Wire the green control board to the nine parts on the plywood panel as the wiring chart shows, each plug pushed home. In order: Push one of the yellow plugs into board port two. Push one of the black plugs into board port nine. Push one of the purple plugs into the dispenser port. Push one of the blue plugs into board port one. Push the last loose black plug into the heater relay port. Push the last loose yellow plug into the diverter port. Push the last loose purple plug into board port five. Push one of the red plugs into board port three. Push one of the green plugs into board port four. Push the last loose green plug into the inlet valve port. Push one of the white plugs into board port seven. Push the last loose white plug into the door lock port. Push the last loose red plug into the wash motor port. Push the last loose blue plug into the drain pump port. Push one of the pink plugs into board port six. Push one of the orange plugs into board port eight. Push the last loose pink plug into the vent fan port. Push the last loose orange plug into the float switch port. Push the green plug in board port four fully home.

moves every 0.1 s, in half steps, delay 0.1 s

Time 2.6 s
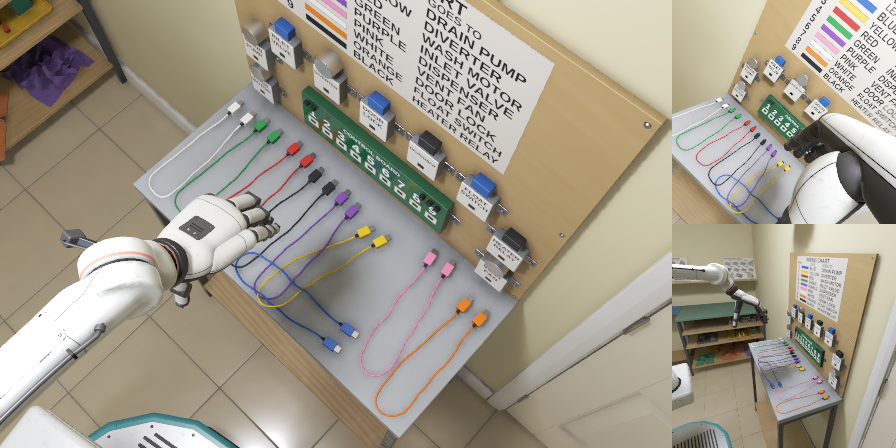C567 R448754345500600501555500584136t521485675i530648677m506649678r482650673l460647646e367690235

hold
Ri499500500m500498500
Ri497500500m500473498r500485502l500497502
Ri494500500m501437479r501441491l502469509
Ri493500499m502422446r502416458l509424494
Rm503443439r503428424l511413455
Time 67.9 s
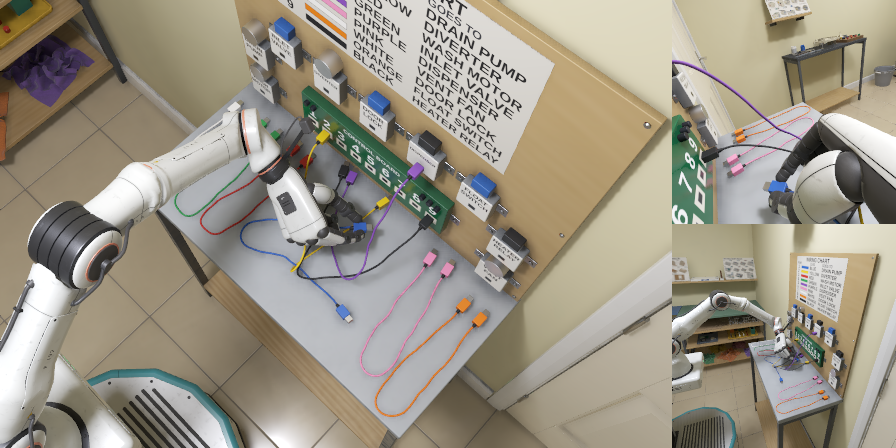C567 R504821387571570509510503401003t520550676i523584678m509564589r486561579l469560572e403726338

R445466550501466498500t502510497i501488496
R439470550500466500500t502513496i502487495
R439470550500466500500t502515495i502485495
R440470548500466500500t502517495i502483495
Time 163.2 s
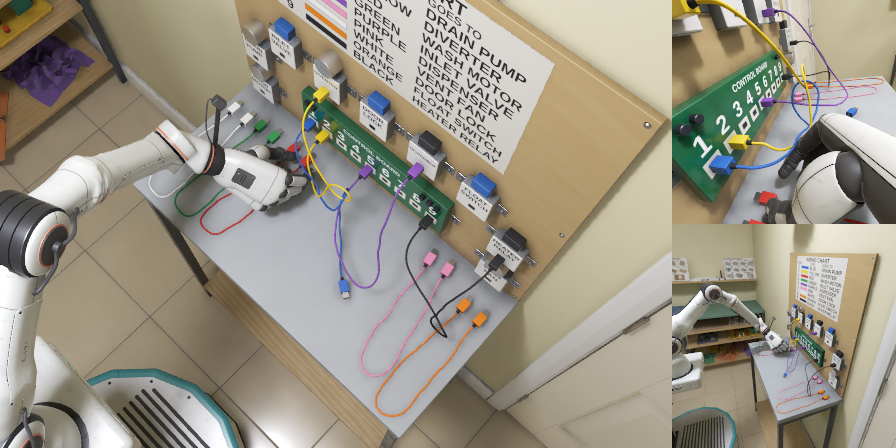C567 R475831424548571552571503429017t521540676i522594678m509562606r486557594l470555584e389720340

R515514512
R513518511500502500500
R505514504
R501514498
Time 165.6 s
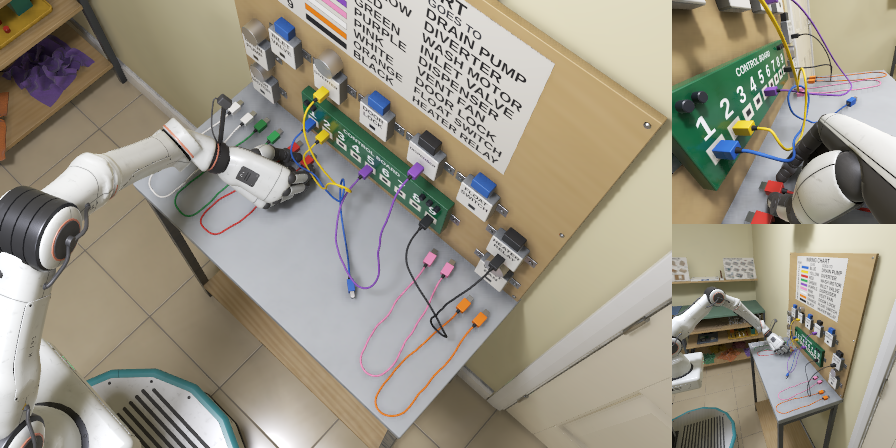C567 R476837427549571551570503428004t522548677i523585679m509562606r486557594l470555584e390726344

Rt500511497i501487496m500500496r500501496l500501497
Rt501517495i503482494m500499495r500500496l501500496
Rm500500495r500500496l501501496
Rm500500495r499500496l501501496
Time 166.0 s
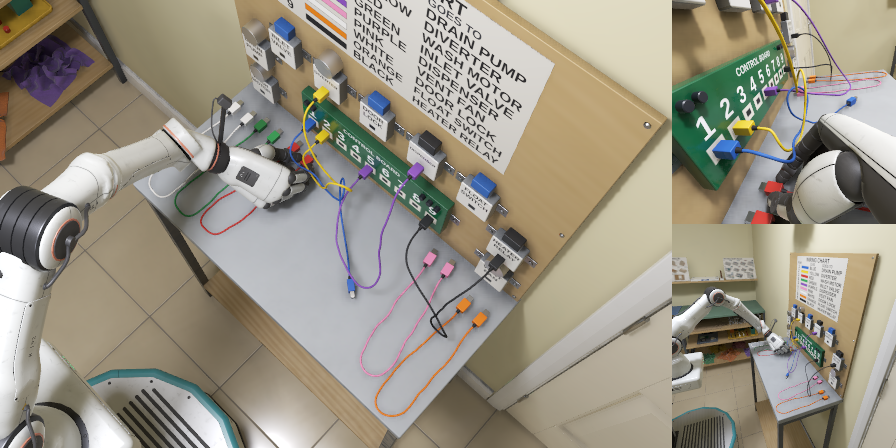C567 R476837427549571551570503428002t522549677i523582679m509561602r486557590l470556581e390726344

Ri502483494m500500495r499500496
Rm500500496r500501496l500501497
Rm500500496r500501496l500501497
Rm500500496r500501496l500501497
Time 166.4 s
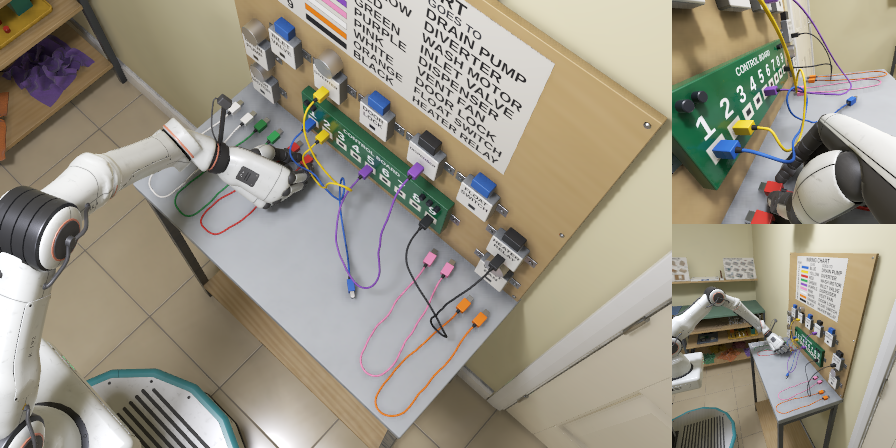C567 R476837428549571551570503428002t522549677i523583679m509562596r486557586l470557578e390725344

R495492496t501519494i503481493m500500496r500501496l500501497
R489472494t501520494i503480493m500500496l500501497
R474456501t501518495i503482494m500501497r499502498
R448454519t502519494i503481493m500501497r499502498l500501498
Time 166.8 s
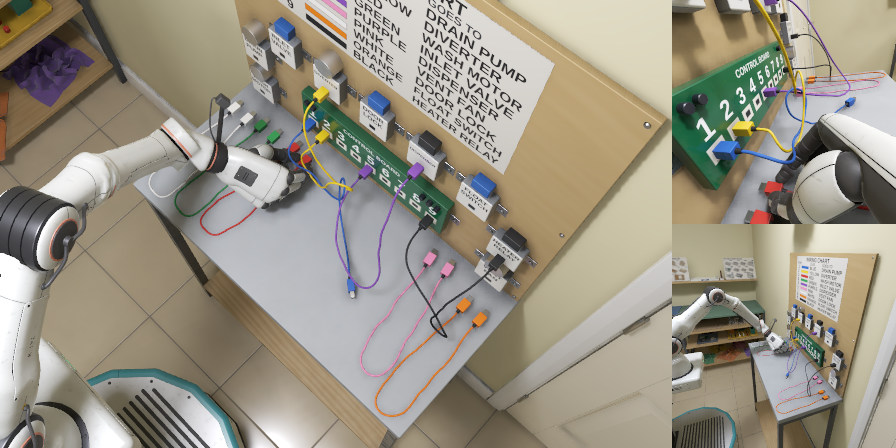C567 R474833427549571551570503428002t521549677i522582678m509562591r486558581l469559573e388722342

R432452528t502520494i504480493m500502498
R432434517i503479493r500502499
R442418495
R453410476500498500500
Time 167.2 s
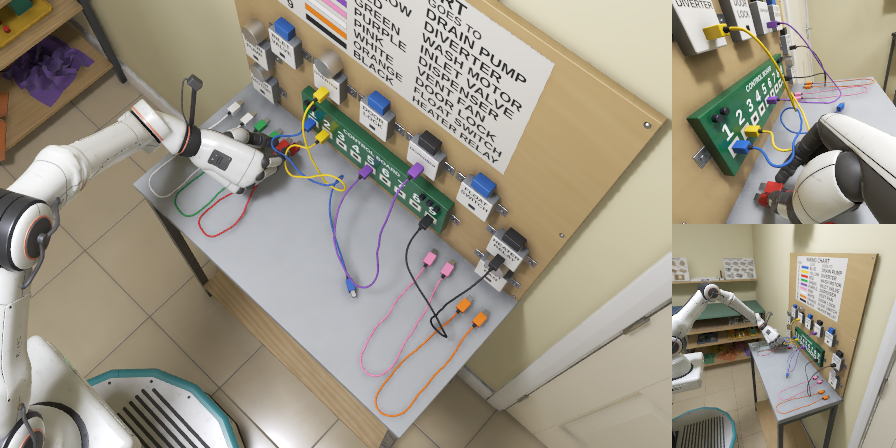C567 R462823431549571551570503428003t521549677i523583679m510564589r486560579l469560572e382718340

R465412461
R479414447498498499500
R491416433
R501424423498498499500
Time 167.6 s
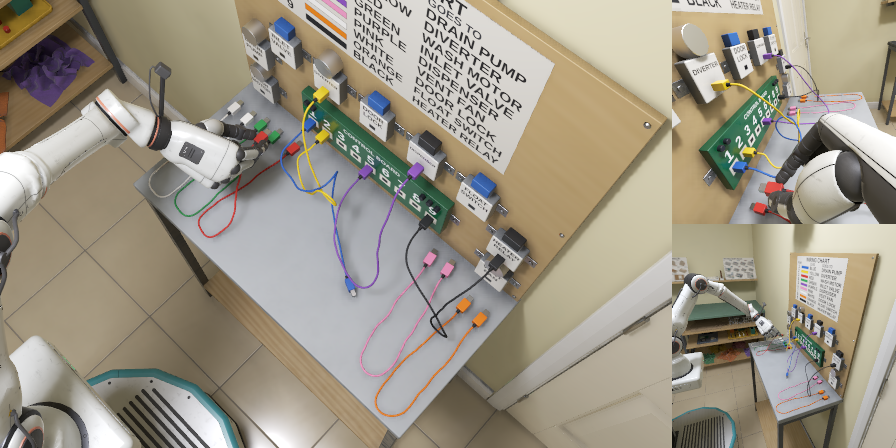C567 R454804423549570552571503429003t521549677i522583679m510564589r486561579l469560572e376705327

R513430419
R528442414498500499500
R545458414
R560476418
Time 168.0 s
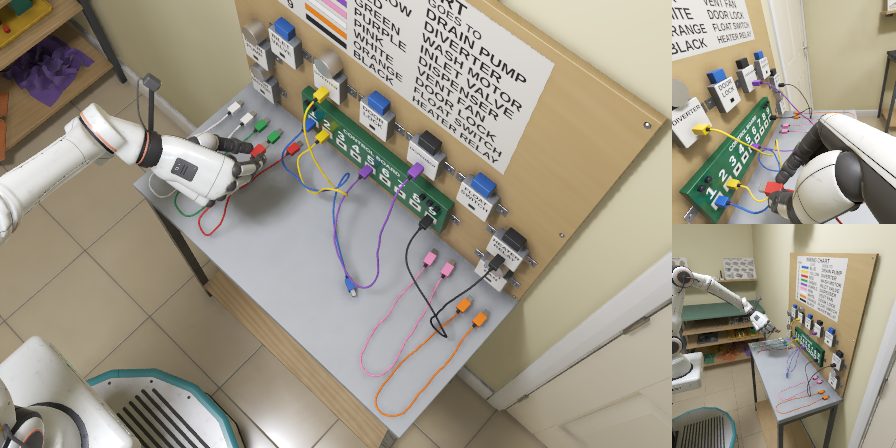C567 R456790406548570552572502431003t521549677i522582679m510564589r486561579l469560572e373695309

R574490423
R578502429
R579514444
R578534474
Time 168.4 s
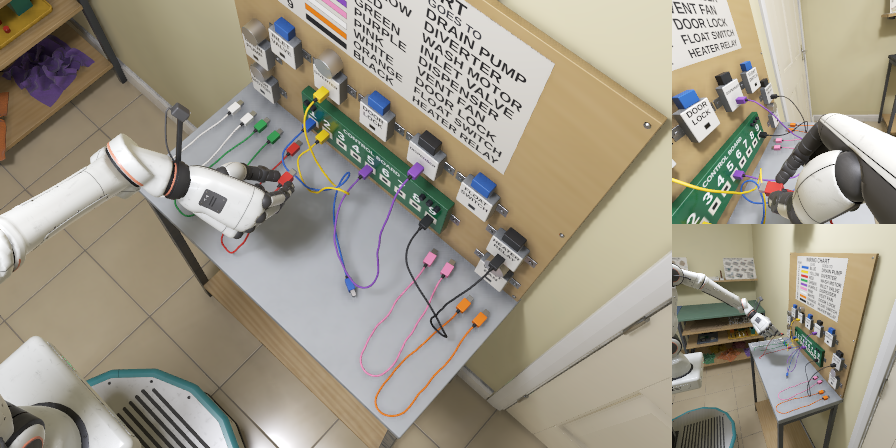C567 R472787390548571552572502431003t521549677i522582679m510564589r486561579l469560572e374692298

R570550511
R552562545
R534562568
R524562579
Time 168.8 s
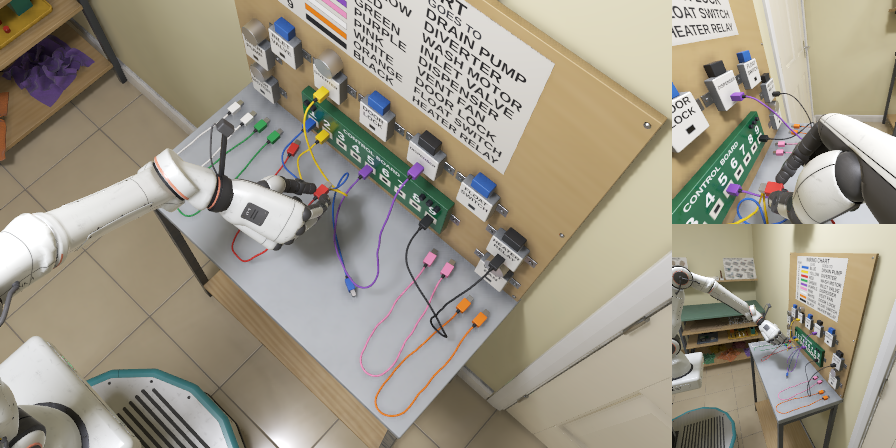C567 R487798391548571552572502431003t521549677i522582679m510564589r486561579l469560572e383696307

R511552581
R490536579
R482520572
R496510556
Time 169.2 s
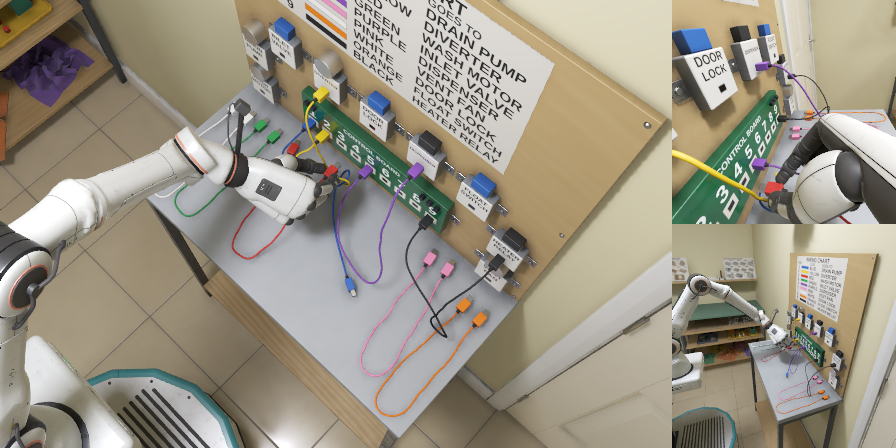C567 R489809409549571551571501430003t521549677i522583679m510564589r486561579l469560572e390706324

R510504529
R507500511
Rt502519494i503481493
Rt501513497i502487496
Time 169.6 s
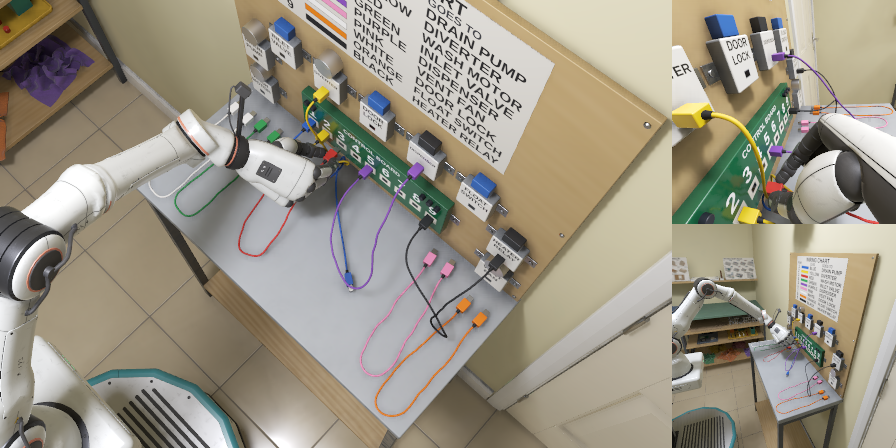C567 R490811417549571551571501430003t521549677i522583679m510564589r486561579l469560572e391711329

Rt501510497i502489496
Ri502489497
R501498498
hold
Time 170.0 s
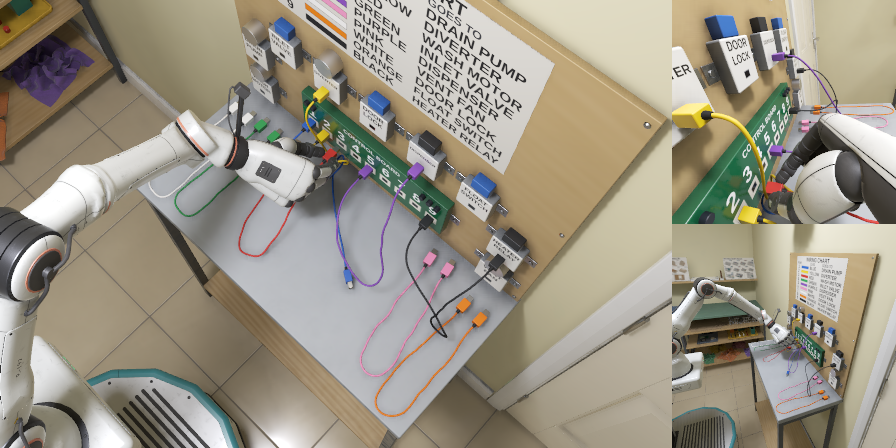C567 R489811417549571551572501430003t521549677i523583679m510564589r486561579l469560572e391711329

hold
hold
hold
hold
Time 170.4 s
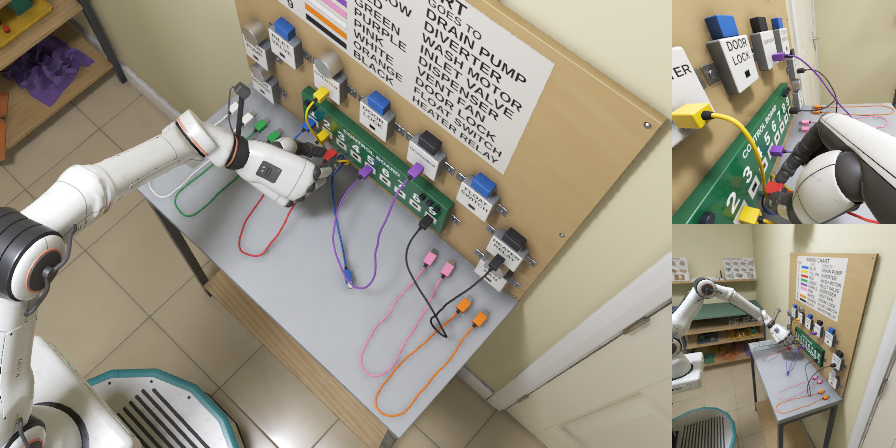C567 R490811417549571551572501430003t521549677i523583679m510564589r486561579l469560572e391711329

hold
hold
hold
R503500499508502501500t502512497i502487496
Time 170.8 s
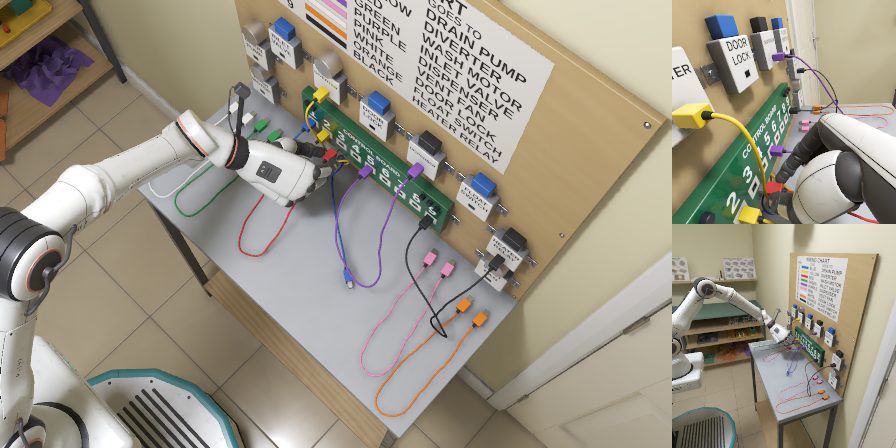C567 R490811417549571551572501430003t521549677i523583679m510564589r486561579l469560572e391711329

R504502500515506499500t502513497i502486496
R504502500511504500500t502514496i502485495
R502500501t502513496i502486495
R505498504
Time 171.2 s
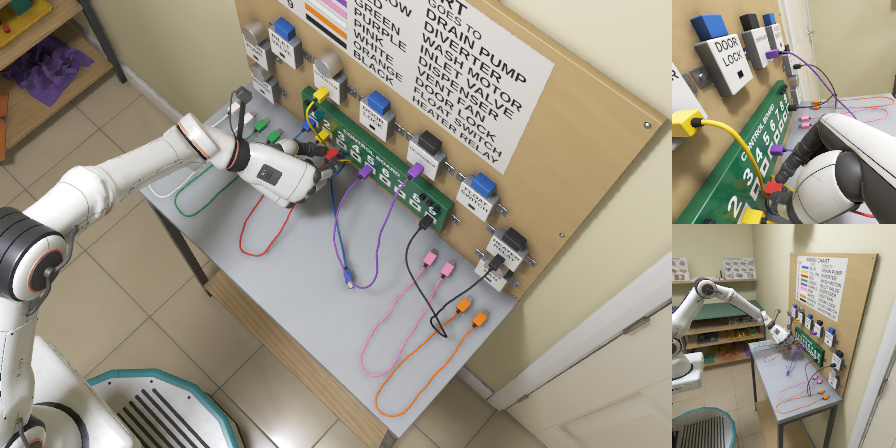C567 R490811418550567555570506429003t521549677i523583679m510564589r486561579l469560572e392711329

R509498505
R507498503
R503498499
hold
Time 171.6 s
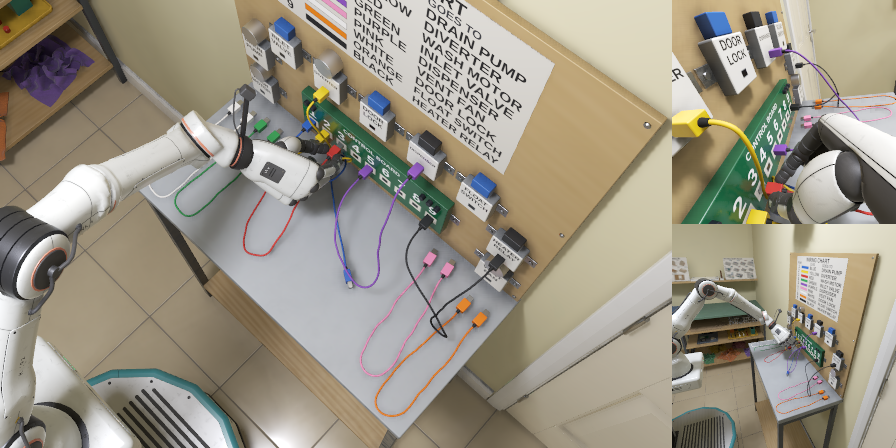C567 R492811419550567555570506429003t521549677i523582679m510564589r486561579l469560572e392712330

hold
R507496505501504503500
R510496512502506507500
R509498510502506507500t503516496i502484495
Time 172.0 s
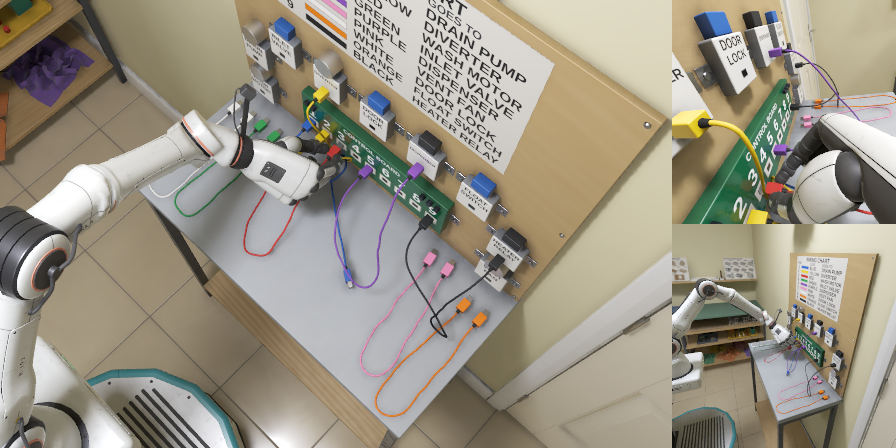C567 R492811419550567555569507428003t520549677i523582679m510564589r486561579l469560572e393712330

R506498507t503518495i502482494
R506498507503506503500t504521494i503479493
R507500509505508504500t505522493i504477492
R508502514507510505500t506524492i505474490
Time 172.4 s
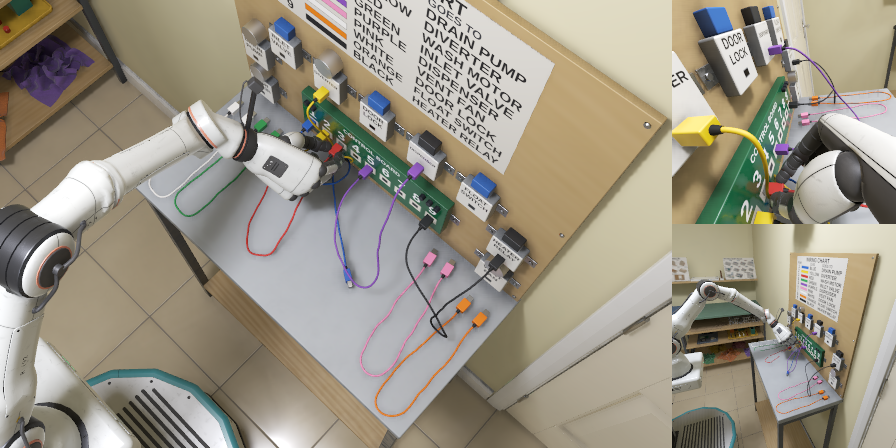C567 R493811421550569553566511425002t518550676i522583679m510564589r486561579l469560572e394714332

R509504516507510505500t506525492i505473490
R509504516503506503500
R509502516502504501500
R508504514
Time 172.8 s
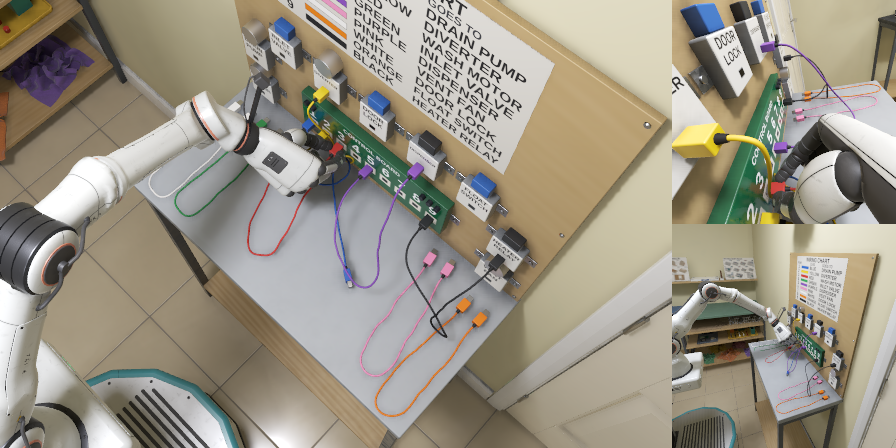C567 R493811422551568552560515421001t516552676i524584679m510564589r486561579l469560572e394716333

hold
hold
R502502501t507520493i503475490m500499501r500500501l501499501
R498498493500500500500t506508497i501488495m500497505r500497504l502497504
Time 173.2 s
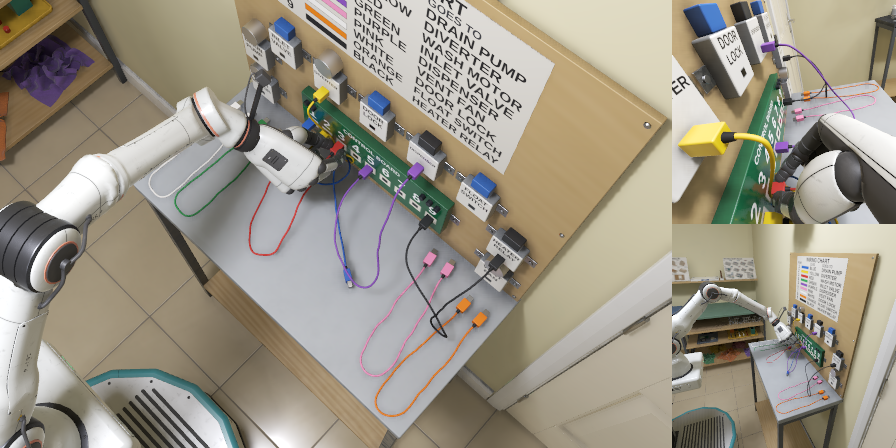C567 R493811422552568551559515421001t516552676i524584679m510564589r486561579l469560572e394716334

R498496493t505494500i499503498m499500509r500495508l501498507
Rt504490500i498509499m499499510r500497512l501498507
R500492496t505490501i498510500l500499505
R498490495t502492501m500500503
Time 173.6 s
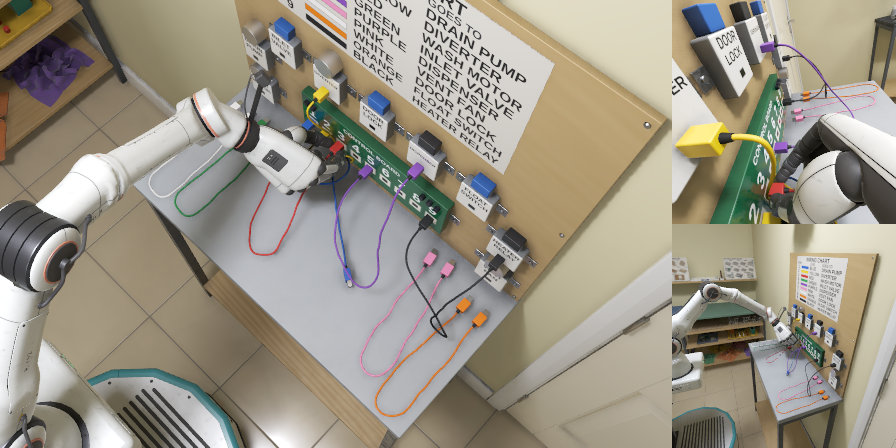C567 R493810422552569551559515421009t521545676i522588677m509562599r486557590l470557579e394716333

R488484487t501493501i499503500m500500503r500500502l500500502
R476478474500498500500i499500500m500500503l500500502
R460476458496494499500t500499500i500499500m500500503r500500501l500500503
R449474443493490497500t500502500m500500503
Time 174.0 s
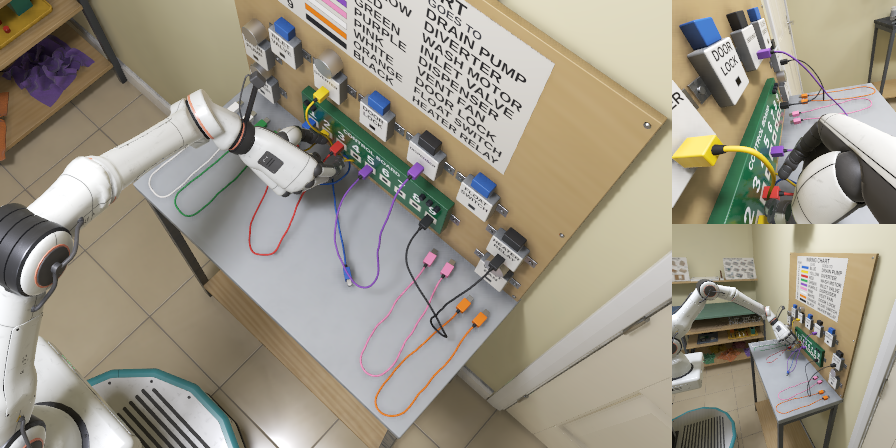C567 R491808419551568552559515421018t522538677i521593678m509562602r486557593l469556582e392712330

R440472433493488495500t499503500i500499500
R432470426491486495500l501499501
R423472431489484496500
R415474447491486497500
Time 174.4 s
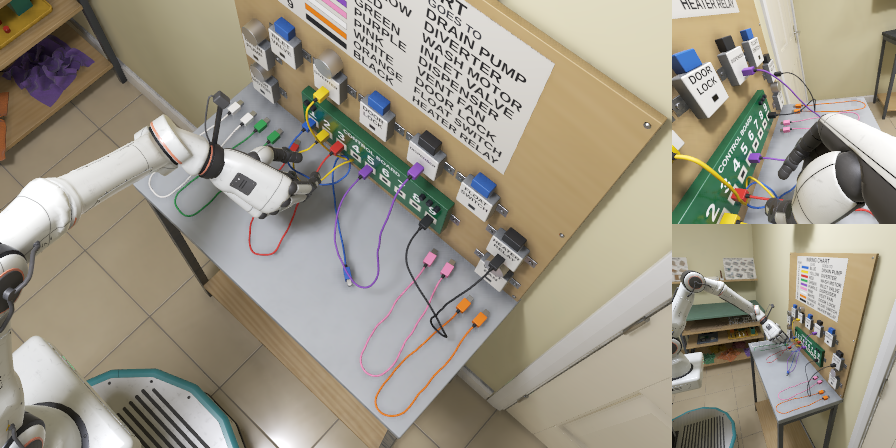C567 R478802405549569553567509426016t521540677i522592678m509562605r486557594l469556584e383700317

R412486491494490498500
R412500536496492499500
R418510566496494499500
R425514577498494499500
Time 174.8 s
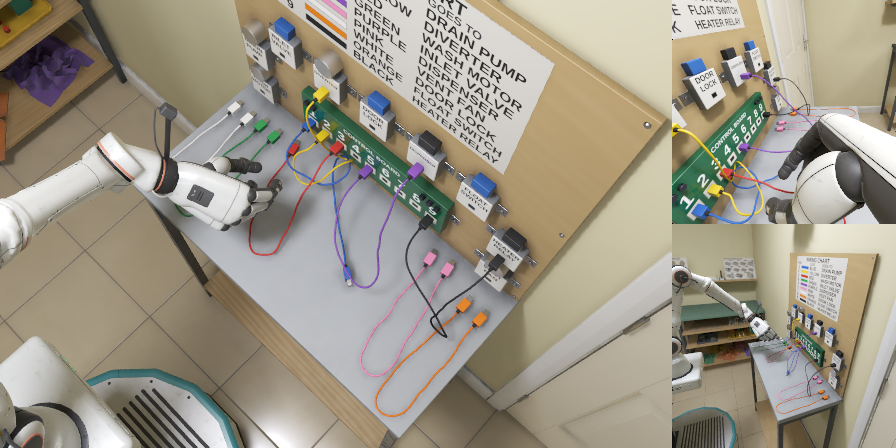C567 R458799402546570554574504432015t521541677i522592678m509562605r486557594l470555585e375695309

R435524583499494502500
R453534581501494503500
R482546572502494501500
R503556565502494501500
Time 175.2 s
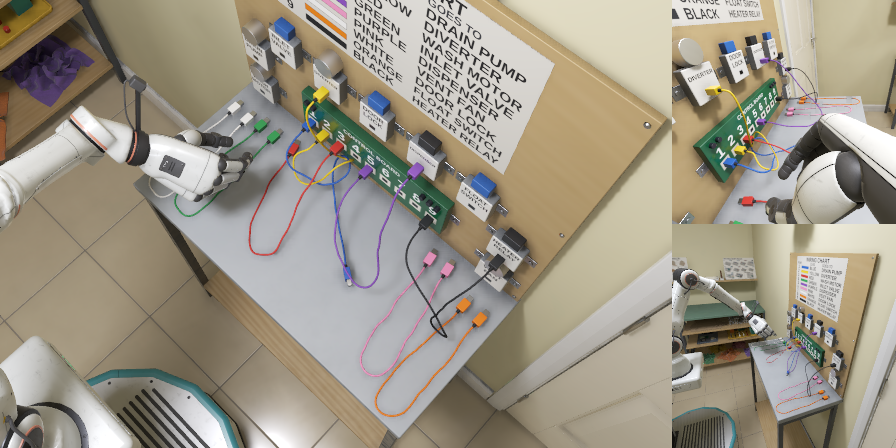C567 R444804420544571555576503435015t521541677i522592678m509562605r486557594l470555585e372701321

R521562557502492501500
R532564550
R537564539502502501500
R535562532502508501500m499500501
